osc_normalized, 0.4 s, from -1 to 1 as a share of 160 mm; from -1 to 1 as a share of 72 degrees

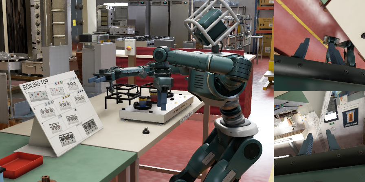R 626 -157 1039, 61 79 -7, -79 61 6, 36. L 384 362 1012, -1 0 -100, 0 -100 0, 53. Base. Camera 740 1874 1362, -16 -97 -18, -99 17 0

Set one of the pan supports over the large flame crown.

[0.290, 0.242, 0.030, 0.335, 0.120, 0.028, 0.34, 0.000, 0.000, 0.000, 0.000, 0.000, 0.000, 0.04, 0.000, 0.000, 0.000]
